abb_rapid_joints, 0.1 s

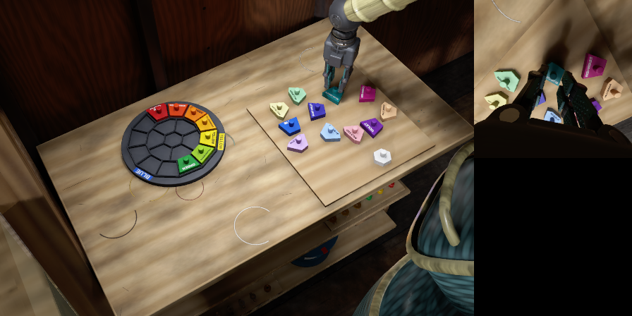R joints 144 27 -3 102 -30 -42 70, 714 -454 78, 0 0 -100, -91 -42 1, 28. Torso joints 447. Base. Camera 37 391 1188, 47 -34 -81, -63 -78 -4
MoveAbsJ [144.1,27.0,-3.1,102.2,-30.4,-42.2,69.6], vmax, fine, tool0;
g_MoveTo 27.6;
Set_torso [446.7];
Set_base [0.0,0.0,0.0];

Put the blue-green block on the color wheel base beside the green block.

MoveAbsJ [142.5,27.1,-3.1,102.4,-30.9,-40.5,70.0], vmax, fine, tool0;
